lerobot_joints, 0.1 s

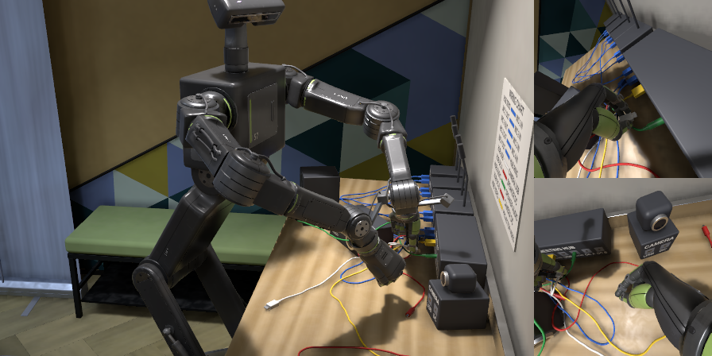R joints 83 44 -115 97 -98 26 -104, 480 -92 64, -30 63 -71, 91 -2 -40, 0, tips 9 47 123, 21 46 122, 7 44 69, -10 41 61, -22 40 55. L joints 78 4 -108 65 -104 105 -8, 496 104 47, 9 6 -99, 28 -96 -4, 10, tips 16 -31 124, 24 -56 126, 7 -55 125, -11 -43 56, -22 -42 51. Torso joints 461. Base. Camera 846 -1393 794, -44 83 -35, 89 46 0
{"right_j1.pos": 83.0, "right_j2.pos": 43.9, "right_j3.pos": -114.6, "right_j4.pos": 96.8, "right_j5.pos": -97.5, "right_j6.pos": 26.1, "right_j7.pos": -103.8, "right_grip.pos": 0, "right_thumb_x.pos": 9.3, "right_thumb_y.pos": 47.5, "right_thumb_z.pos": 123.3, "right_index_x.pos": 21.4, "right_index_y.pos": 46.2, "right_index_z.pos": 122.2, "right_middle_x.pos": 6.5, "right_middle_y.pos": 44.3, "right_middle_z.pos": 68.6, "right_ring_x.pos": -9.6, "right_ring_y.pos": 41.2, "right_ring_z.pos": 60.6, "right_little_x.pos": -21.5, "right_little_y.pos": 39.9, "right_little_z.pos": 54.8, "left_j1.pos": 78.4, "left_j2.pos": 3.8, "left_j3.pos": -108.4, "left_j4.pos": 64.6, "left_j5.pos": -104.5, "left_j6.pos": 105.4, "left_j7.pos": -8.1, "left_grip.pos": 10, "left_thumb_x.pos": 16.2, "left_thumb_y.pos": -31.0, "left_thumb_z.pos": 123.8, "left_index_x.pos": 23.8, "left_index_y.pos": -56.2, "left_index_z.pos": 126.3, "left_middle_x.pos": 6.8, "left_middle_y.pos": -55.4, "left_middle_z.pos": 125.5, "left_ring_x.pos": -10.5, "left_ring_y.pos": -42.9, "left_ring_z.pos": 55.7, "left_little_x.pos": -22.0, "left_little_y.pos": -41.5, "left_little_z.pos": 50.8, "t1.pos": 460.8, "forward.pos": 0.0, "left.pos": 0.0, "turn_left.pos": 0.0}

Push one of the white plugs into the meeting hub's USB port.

{"right_j1.pos": 83.0, "right_j2.pos": 43.9, "right_j3.pos": -114.5, "right_j4.pos": 96.8, "right_j5.pos": -97.5, "right_j6.pos": 26.1, "right_j7.pos": -103.9, "right_grip.pos": 0, "right_thumb_x.pos": 11.0, "right_thumb_y.pos": 45.6, "right_thumb_z.pos": 123.4, "right_index_x.pos": 21.8, "right_index_y.pos": 48.3, "right_index_z.pos": 123.1, "right_middle_x.pos": 5.9, "right_middle_y.pos": 44.0, "right_middle_z.pos": 69.2, "right_ring_x.pos": -9.6, "right_ring_y.pos": 41.3, "right_ring_z.pos": 60.6, "right_little_x.pos": -21.3, "right_little_y.pos": 39.9, "right_little_z.pos": 54.7, "left_j1.pos": 78.8, "left_j2.pos": 3.9, "left_j3.pos": -108.5, "left_j4.pos": 62.6, "left_j5.pos": -104.7, "left_j6.pos": 104.9, "left_j7.pos": -10.3, "left_grip.pos": 0, "left_thumb_x.pos": 23.8, "left_thumb_y.pos": -84.7, "left_thumb_z.pos": 89.3, "left_index_x.pos": 17.1, "left_index_y.pos": -25.8, "left_index_z.pos": 109.8, "left_middle_x.pos": 3.2, "left_middle_y.pos": -27.8, "left_middle_z.pos": 107.1, "left_ring_x.pos": -10.3, "left_ring_y.pos": -42.7, "left_ring_z.pos": 55.8, "left_little_x.pos": -21.3, "left_little_y.pos": -40.7, "left_little_z.pos": 51.3, "t1.pos": 460.8, "forward.pos": 0.0, "left.pos": 0.0, "turn_left.pos": 0.0}
